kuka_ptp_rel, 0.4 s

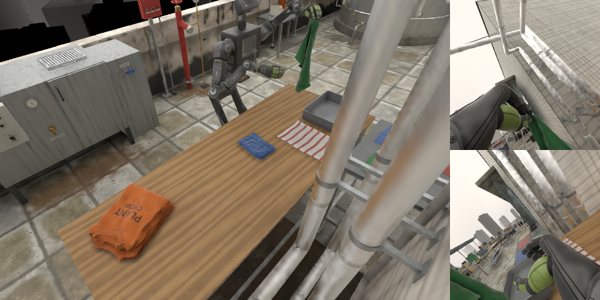R joints 20 37 -19 139 15 -54 110, 479 -112 364, 52 84 -16, 86 -50 12, 49, tips 15 15 124, 21 79 126, 4 79 126, -13 79 122, -28 81 110. L joints 150 59 -122 117 25 -23 97, 518 143 620, 78 -43 -45, -40 22 -89, 0, tips 14 -39 125, 22 -50 126, 4 -53 126, -12 -47 122, -28 -49 109. Torso joints 463. Base. Camera 1356 -1458 1113, -54 49 -68, 70 71 -4

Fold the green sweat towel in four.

R: PTP_REL {A1 1.37, A2 -6.80, A3 -3.58, A4 2.08, A5 -9.78, A6 -7.98, A7 0.64}
L: PTP_REL {A1 -2.68, A2 -3.47, A3 4.42, A4 2.02, A5 1.19, A6 -14.20, A7 -0.89}
